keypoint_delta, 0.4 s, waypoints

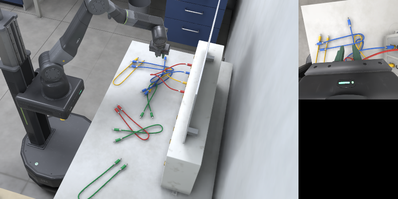R 140 1249 1398, 11 93 36, 96 -1 -28, 26. Base. Camera 2190, 5 76 65, 100 -6 0

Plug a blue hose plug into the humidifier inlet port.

R477524515454500477445501524 B500500500
